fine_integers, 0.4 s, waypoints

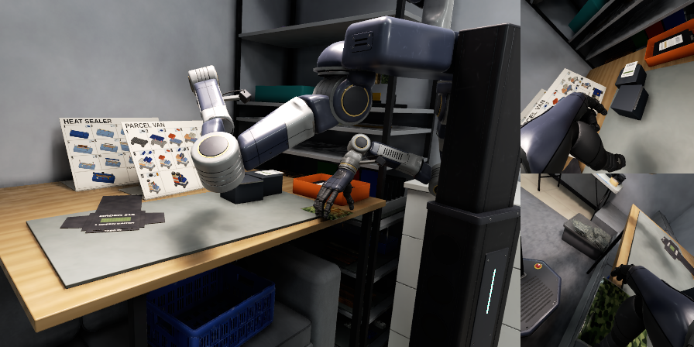R 315 -20 21, -4 -1 -100, -21 98 0, 96, tips 15 -24 116, 21 118 117, 4 118 118, -12 118 115, -28 113 96. L 469 327 221, 14 -10 -99, -80 57 -17, 50, tips 15 -2 125, 15 -92 126, 6 -44 74, -10 -41 66, -22 -39 59. Base. Camera -525 741 363, 86 -48 -20, -48 -88 4
31498,-1975,2106,3319,-30842,96,9600,1536,-2359,11613,2097,11754,11686,381,11816,11757,-1215,11826,11465,-2769,11341,9556,46872,32716,22092,-13991,27101,-2321,5039,1510,-222,12462,1520,-9153,12597,629,-4369,7426,-990,-4058,6598,-2170,-3906,5912,0,0,0

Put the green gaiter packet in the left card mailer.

31524,-2265,1232,3310,-30843,87,9600,1539,-2367,11609,2101,11818,11717,359,11851,11758,-1210,11830,11459,-2801,11548,9392,46905,32720,22067,-13989,27097,-2325,4997,1494,-227,12465,1522,-9080,12636,630,-4370,7436,-992,-4060,6614,-2148,-3907,5914,0,4,-3
